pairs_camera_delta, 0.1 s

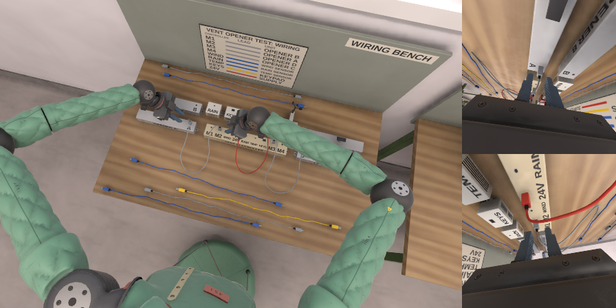R -9 -111 1230, -53 9 84, -25 93 -26, 25. L -223 -163 1258, 52 36 77, 25 -93 27, 25. Base. Camera 1265, 0 -28 -96

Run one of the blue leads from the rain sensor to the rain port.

R: position x=+11 y=+10 z=-31 rotation rx=-2.2 ry=+8.0 rz=-2.3 | L: position x=-10 y=+0 z=-27 rotation rx=+2.2 ry=-7.4 rz=+2.1 | base forward=+0 left=+0 turn_left=+0.0
